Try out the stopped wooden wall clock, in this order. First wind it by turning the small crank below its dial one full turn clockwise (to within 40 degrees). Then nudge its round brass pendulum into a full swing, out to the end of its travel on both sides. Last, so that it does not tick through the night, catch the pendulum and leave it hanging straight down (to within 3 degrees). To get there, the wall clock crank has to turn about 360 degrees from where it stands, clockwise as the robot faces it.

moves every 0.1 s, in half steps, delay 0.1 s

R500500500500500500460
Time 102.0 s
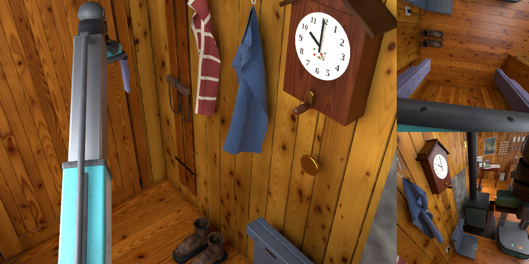C538 R417690538500600501419500441128e419631515

R514502497500494496460
R535504493503484490460
R567506489504470480500
R600510484505456468500
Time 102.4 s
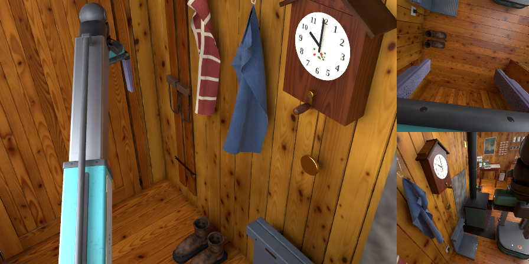C538 R425691536507600503427507432114e422632512

R625512480504446460460
R633512479501442454460
R635510479497444449478
R633508479493444447500
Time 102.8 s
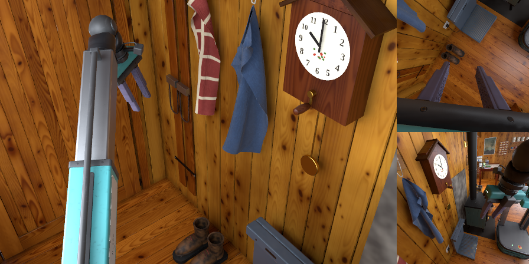C538 R448693533531594511460524412051e427637504

R635506477490446445500
R635506477486448444500
R633504479482450442500
R633504481478452439500
